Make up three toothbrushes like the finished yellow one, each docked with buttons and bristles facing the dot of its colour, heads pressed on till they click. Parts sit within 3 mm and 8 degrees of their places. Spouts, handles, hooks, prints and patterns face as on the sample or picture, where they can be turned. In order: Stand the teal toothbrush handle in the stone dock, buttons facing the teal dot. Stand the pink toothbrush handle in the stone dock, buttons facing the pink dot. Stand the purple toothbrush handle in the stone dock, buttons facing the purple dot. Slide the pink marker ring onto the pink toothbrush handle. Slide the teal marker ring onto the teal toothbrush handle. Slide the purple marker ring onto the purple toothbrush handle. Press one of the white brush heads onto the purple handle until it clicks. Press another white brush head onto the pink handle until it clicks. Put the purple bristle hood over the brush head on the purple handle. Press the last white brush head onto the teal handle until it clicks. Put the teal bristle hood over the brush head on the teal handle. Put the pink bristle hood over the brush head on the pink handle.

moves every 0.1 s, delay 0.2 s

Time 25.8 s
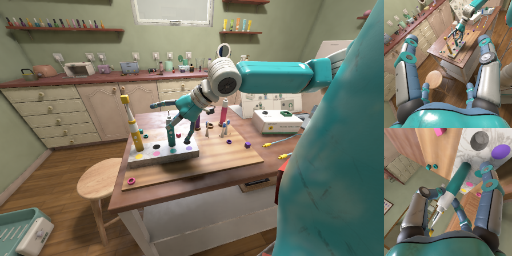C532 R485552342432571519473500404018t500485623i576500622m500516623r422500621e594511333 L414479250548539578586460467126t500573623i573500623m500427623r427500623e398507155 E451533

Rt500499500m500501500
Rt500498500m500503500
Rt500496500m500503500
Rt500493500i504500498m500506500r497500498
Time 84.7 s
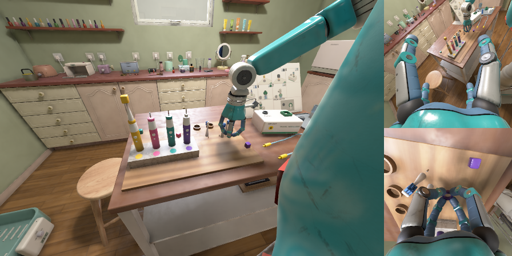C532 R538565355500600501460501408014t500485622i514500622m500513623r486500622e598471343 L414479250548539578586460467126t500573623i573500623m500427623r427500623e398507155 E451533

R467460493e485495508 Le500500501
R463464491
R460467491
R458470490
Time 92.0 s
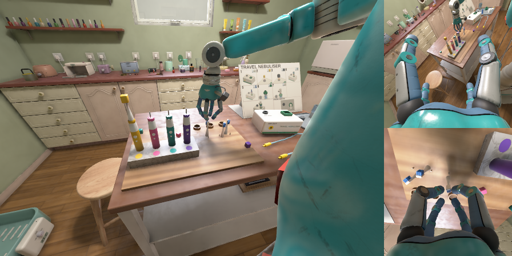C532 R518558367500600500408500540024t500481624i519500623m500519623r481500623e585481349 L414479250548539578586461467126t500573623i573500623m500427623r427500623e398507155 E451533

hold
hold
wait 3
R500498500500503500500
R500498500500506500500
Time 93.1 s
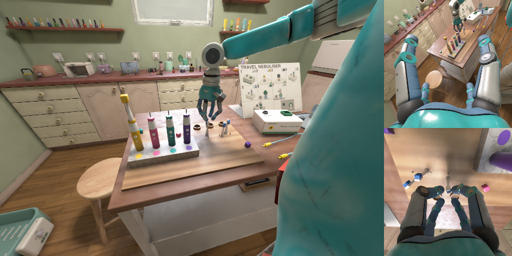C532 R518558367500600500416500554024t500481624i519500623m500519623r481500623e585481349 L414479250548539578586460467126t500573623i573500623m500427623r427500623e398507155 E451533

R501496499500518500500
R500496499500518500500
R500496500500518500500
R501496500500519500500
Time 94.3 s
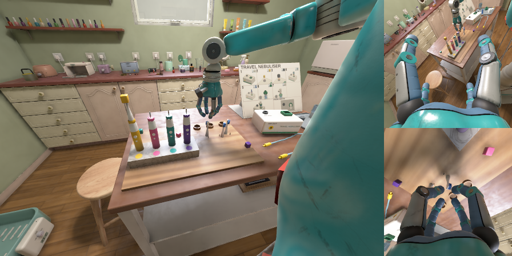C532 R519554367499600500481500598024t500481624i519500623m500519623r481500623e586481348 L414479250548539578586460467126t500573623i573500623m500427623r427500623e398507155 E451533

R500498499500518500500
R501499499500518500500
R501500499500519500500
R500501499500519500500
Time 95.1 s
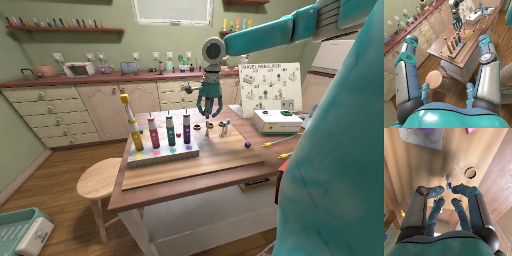C532 R518555367500600501540499592024t500481624i519500623m500519623r481500623e586482348 L414479250548539578586460467126t500573623i573500623m500427623r427500623e398507155 E451533

R501501499500519500500
R500501499500518500500
R500501499500517500500
R500501499500515500500
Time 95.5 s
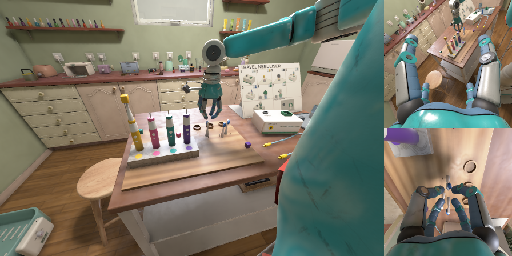C532 R518556367500600501564500577024t500481624i519500623m500519623r481500623e586484348 L414479250548539578586460467126t500573623i573500623m500427623r427500623e398507155 E451533

R500501499500513500500
R501501500500510500500
R501501500500507500500
R500502499500504501500
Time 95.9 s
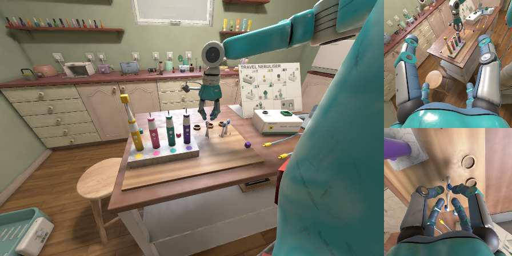C532 R518557367500600501578500562024t500481624i519500623m500519623r481500623e586485348 L414479250548539578586460467126t500573623i573500623m500427623r427500623e398507155 E451533

hold
R501500500
hold
hold
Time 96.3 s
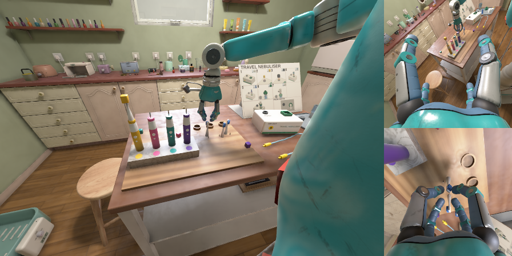C532 R518558367499600500580501559024t500481624i519500623m500519623r481500623e586485348 L414479250548539578586460467126t500573623i573500623m500427623r427500623e398507155 E451533

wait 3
R500504500500500499500
R500511500
R500519500
R500525500
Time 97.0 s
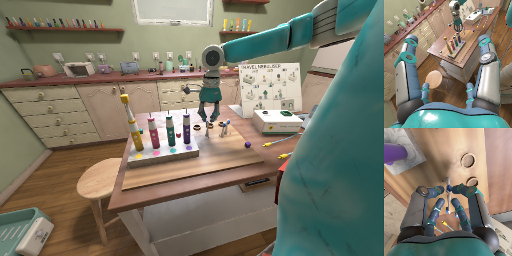C532 R518561367500600500580500560024t500481624i519500623m500519623r481500623e586487348 L414479250548539578586460467126t500573623i573500623m500427623r427500623e398507155 E451533

R501525499501501500500
R501522499
R501516500500499500500
R500511500500497500500t500505500i496500500m500495500r505500500
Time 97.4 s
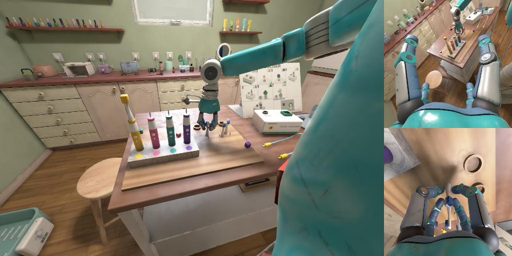C532 R518572367500600501581499559024t500481624i519500623m500519623r481500623e584493346 L414479250548539578586460467126t500573623i573500623m500427623r427500623e398507155 E451533

R500505499t500506500i495500500m500494500
R500501499500500500500t500506500i495500500r506500500
R501499500500501500500t500506500i494500500m500494500r506500500
R501498500500501500500t500506500i494500500m500494500r506500500
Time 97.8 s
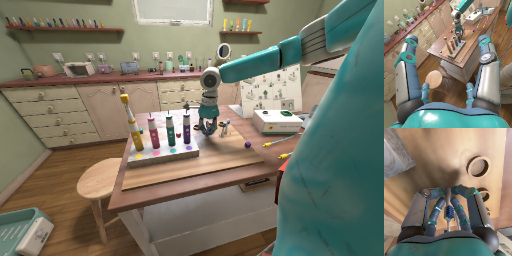C532 R518575367500600501579499561014t500486624i515500623m500514624r485500624e583495346 L414479250548539578586460467126t500573623i573500623m500427623r427500623e398507155 E451533

R500498500500501500500t500506500i494500500m500494500r506500500
R500499499500501500500t500501499i494500499m500498499
Rt500505497i495500497m500492496r507500496
Rt500510494i487500492m500484491r515500491
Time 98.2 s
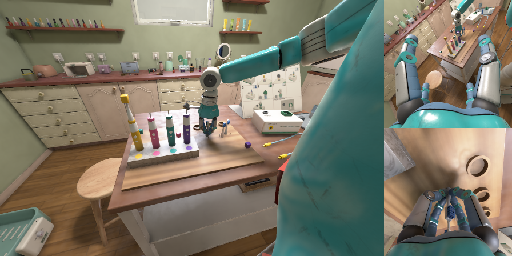C532 R518575367500600501580499560008t500490625i511500624m500512625r489500625e583495346 L414479250548539578586461467126t500573623i573500623m500427623r427500623e398507155 E451533

Rt500515491i480500487m500477486r521500486
Rt500515491i479500486m500476484r522500485
R501498500r521500486
R501492500m500477485
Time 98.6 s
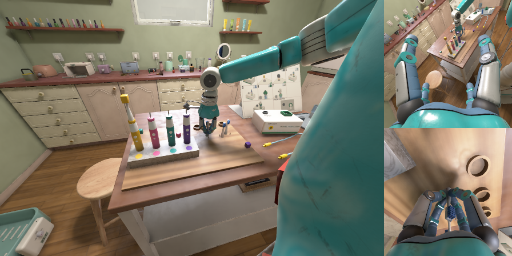C532 R518575367500600501580499559005t500492623i509500623m500511624r491500623e583495346 L414479250548539578586460467126t500573623i573500623m500427623r427500623e398507155 E451533

R500485500
R500484500500495500500
R500486499500488500500
R499487499500484500500
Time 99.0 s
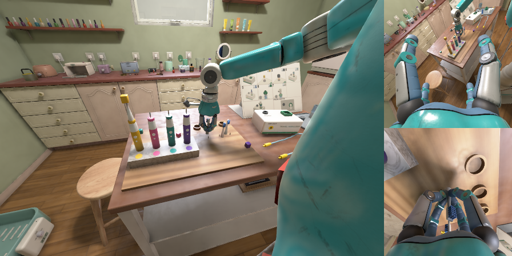C532 R518570367500600501579499562004t500492623i509500623m500510624r491500623e584493347 L414479250548539578586460467126t500573623i573500623m500427623r427500623e398507155 E451533

R499486499500483500500e501488503
R499486498500483500500
R499486497500482500500
R499486497500482500500
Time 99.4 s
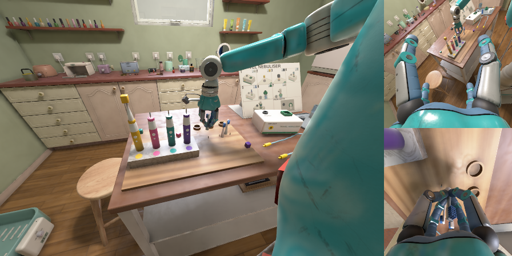C532 R518565367500600501561499580004t500492623i509500623m500510624r491500623e584488348 L414479250548539578586460467126t500573623i573500623m500427623r427500623e398507155 E451533

R497486497500482500500
R497486497500482500500
R497487496500482500500
R497487496499482500500
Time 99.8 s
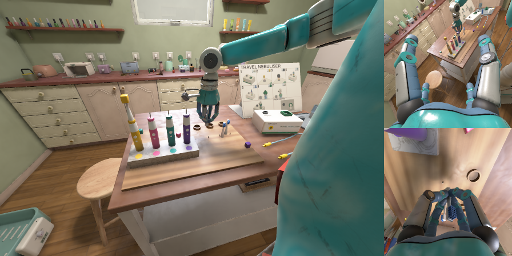C532 R517560365500600501539499592004t500492623i509500623m500510624r491500623e584486348 L414479250548539578586460467126t500573623i573500623m500427623r427500623e398507155 E451533

R496487496499482500500
R496487496500482500500
R496487495500482500500
R496487495500482500500
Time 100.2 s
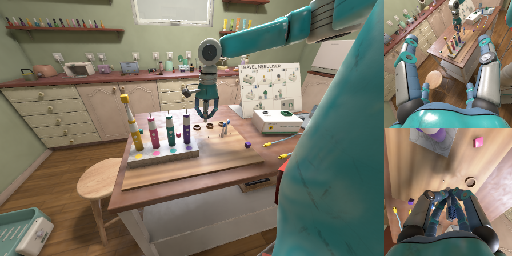C532 R515555364500600501513499599004t500492623i509500623m500510624r491500623e584483349 L414479250548539578586460467126t500573623i573500623m500427623r427500623e398507155 E451533

R496487495500482500500t500513492i480501487m500476484r521501486
R496487494500482500500i480501487r521501486
R495487494500482500500i480501487r521501486
R495488494500483500500i480501487r521501486
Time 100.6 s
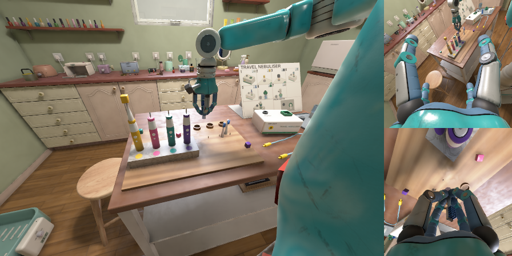C532 R513549361500600501481499598004t500492623i509500623m500510624r491500623e583480350 L414479250548539578586460467126t500573623i573500623m500427623r427500623e398507155 E451533

R495489494500483500500i480502487r521502486
R495489495500482500500i480502487r521502486
R495488494500482500500i480502487r521502486
R494488493500482500500i480502487r521502486
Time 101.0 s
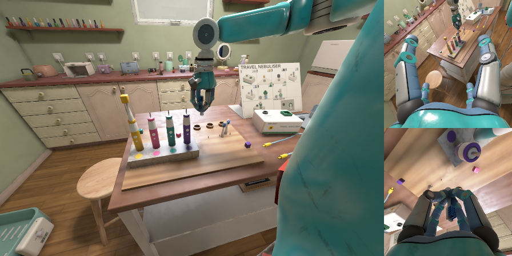C532 R511544359500600501456499590004t500492623i509500623m500510624r491500623e582479350 L414479250548539578586460467126t500573623i573500623m500427623r427500623e398507155 E451533

R494488494500482500500i480502487r521502486
R495489494500482500500i480502487r521502486
R495489493500482500500i480502487r521502486
R494489493500482500500i480502487r521502486
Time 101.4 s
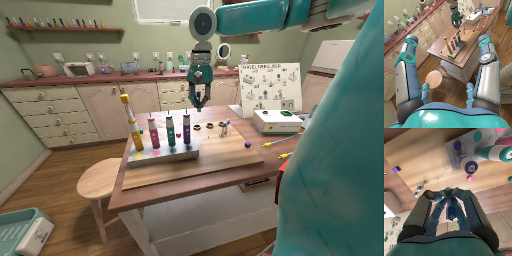C532 R508540357500600501435499576004t500492623i509500623m500510624r491500623e580478351 L414479250548539578586460467126t500573623i573500623m500427623r427500623e398507155 E451533

R494489494500482500500i480502487r521502487
R494489494500482500500i480502487r521502487
R495489493500483500500i480502487r521502487e494494502
R494489493500482500500i480502487r521502486
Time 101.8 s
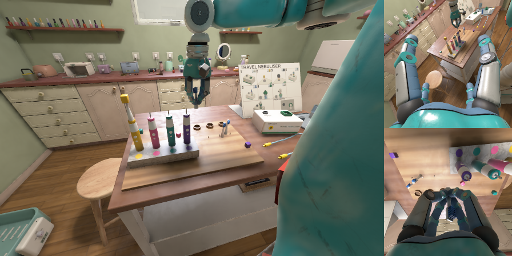C532 R505535354500600502415499552004t500492623i509500623m500510624r491500623e578477352 L414479250548539578586460467126t500573623i573500623m500427623r427500623e398507155 E451533

R494489493500482500500i480502487r521502486
R494490493500482500500i480502487r521502486
R494490493500482500500i480502487r521502486
R493490492500482500500i480502487r521502486
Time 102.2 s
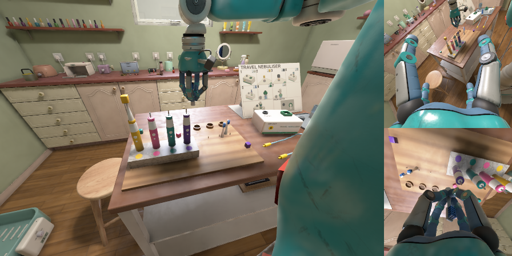C532 R502531351500600502404499527004t500492623i509500623m500510624r491500623e575475353 L414479250548539578586460467126t500573623i573500623m500427623r427500623e398507155 E451533

R493491492500483499500t500513493i480502487r521502486
R494494492500484499500i480503487r521503486
R494498493500485500500i480503487r521503486
R496501495500487500500i480503487r521503486
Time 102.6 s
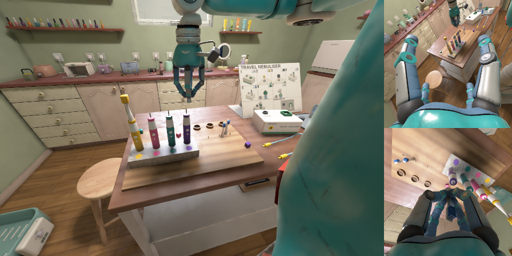C532 R499528347500600502400500501004t500492623i509500623m500510624r491500623e571475353 L414479250548539578586460467126t500573623i573500623m500427623r427500623e398507155 E451533

R498503497500490500500i480503487r521503486
R499505499500494500500i480503487m500476483r521503486
R500505499500497500500i480503487r521503486
Ri480503487r521503486
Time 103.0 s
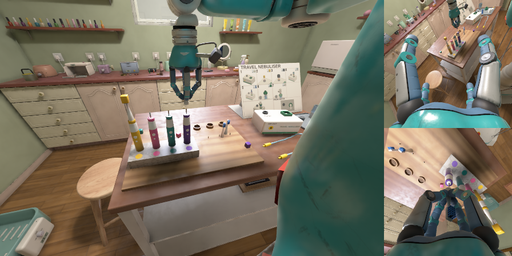C532 R498530346500600502401500485004t500492623i509500623m500510624r491500623e570476354 L414479250548539578586460467126t500573623i573500623m500427623r427500623e398507155 E451533

R501500499t500513492i480503487r521503486
Ri480503487r521503486
Ri480503487r521503486
Ri480503487r521503486
Ri480503487r521503486
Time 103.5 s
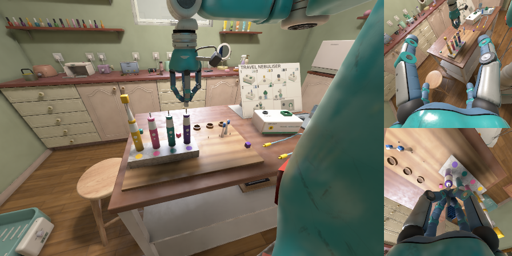C532 R498531346500600502401500484004t500492623i509500623m500510624r491500623e570477354 L414479250548539578586460467126t500573623i573500623m500427623r427500623e398507155 E451533

Ri480503487r521503486
Ri480503487r521503486
Ri480503487r521503486
Ri480503487r521503486
R500499500500499500500i480503487r521503486
R500501500499497501500i480503487r521503486
R501503500498496502500i480503487r521503486
R501504500499497502500i480503487r521503486
R501504499i480503487r521503486
R500505499i480503487r521503486
